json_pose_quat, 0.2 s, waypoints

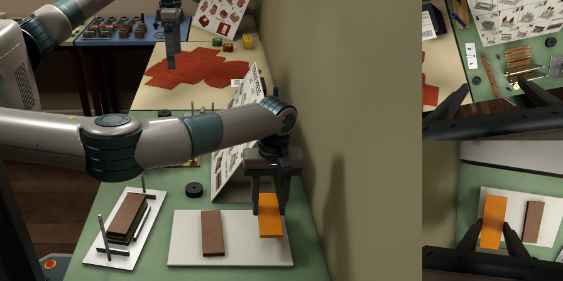R 783 -160 100, 1 0 -100, -100 -4 -1, 53. L 492 349 291, 0 0 -100, 0 -100 0, 128. Base. Camera 694 -874 758, -6 84 -54, 100 6 -1
{"right": {"position": [0.783, -0.160, 0.100], "rotation": [0.002, -0.722, 0.692, -0.006], "gripper": 0.053}, "left": {"position": [0.492, 0.349, 0.291], "rotation": [0.002, 1.000, 0.000, -0.001], "gripper": 0.128}, "base": [0.000, 0.000, 0.000]}

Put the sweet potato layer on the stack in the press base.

{"right": {"position": [0.725, -0.156, 0.126], "rotation": [0.000, -0.711, 0.703, -0.001], "gripper": 0.052}, "left": {"rotation": [0.001, 1.000, 0.000, -0.001]}}
